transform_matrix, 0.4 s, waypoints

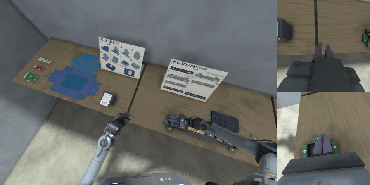R 310 -292 46, 29 71 -64, 93 -38 1, 8. L 352 69 173, 49 -31 -82, -53 -84 0, 16. Base. Head -4 68. Camera 217 -4 945, 38 -3 -93, -7 -100 0
right matrix: 0.237 0.927 0.291 0.310 0.598 -0.375 0.708 -0.292 0.766 0.007 -0.643 0.046; gripper: 0.008
left matrix: 0.691 -0.535 0.486 0.352 -0.438 -0.845 -0.307 0.069 0.575 -0.001 -0.818 0.173; gripper: 0.016
base: 0.000 0.000 0.000
head: -0.070 1.185

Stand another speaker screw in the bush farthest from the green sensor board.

right matrix: 0.308 0.926 0.218 0.361 0.751 -0.377 0.542 -0.323 0.584 -0.003 -0.812 0.051; gripper: 0.007
left matrix: 0.691 -0.535 0.486 0.352 -0.438 -0.845 -0.307 0.070 0.574 -0.001 -0.819 0.173
